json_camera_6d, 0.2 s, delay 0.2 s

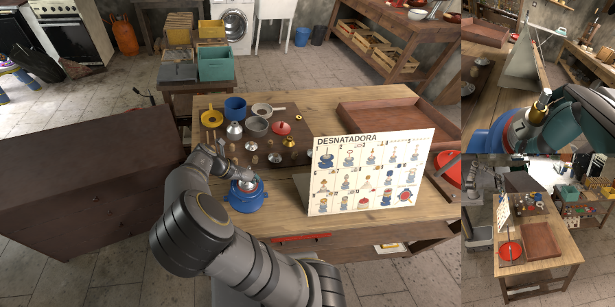R 59 84 730, 18 30 94, 92 28 -27, 38, tips 13 5 104, 13 74 105, 5 37 60. Base. Head -6 49. Camera 741, 0 -66 -75
{"arm": {"position": [0.059, 0.084, 0.730], "rotation": [0.339, -0.914, 0.222, 0.923, 0.277, -0.267], "gripper": 0.038, "thumb": [0.013, 0.005, 0.104], "index": [0.013, 0.074, 0.105], "middle": [0.005, 0.037, 0.060]}, "base": [0.000, 0.000, 0.000], "head": [-0.101, 0.852]}

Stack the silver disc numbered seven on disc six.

{"arm": {"position": [0.059, 0.084, 0.730], "rotation": [0.339, -0.914, 0.223, 0.923, 0.277, -0.267], "gripper": 0.040, "thumb": [0.013, 0.003, 0.104], "index": [0.013, 0.076, 0.105], "middle": [0.005, 0.037, 0.061]}, "base": [0.000, 0.000, 0.000], "head": [-0.101, 0.851]}
